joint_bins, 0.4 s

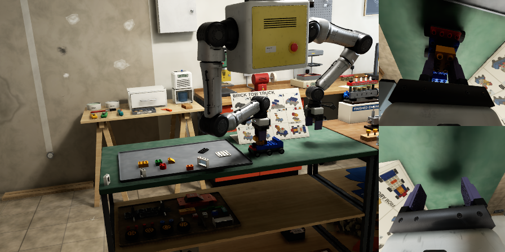R joints 18 82 -91 125 24 -46 -6, 140 -400 922, 0 0 -100, -98 19 0, 77. L joints 1 4 -72 105 3 -102 151, 159 -76 909, 0 0 -100, 98 -19 0, 31. Torso joints 564. Camera -1247 892 1436, 89 -37 -26, -40 -92 -6

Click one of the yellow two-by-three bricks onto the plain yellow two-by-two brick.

128 128 128 128 128 128 128 209 127 129 127 124 126 132 128 1 128
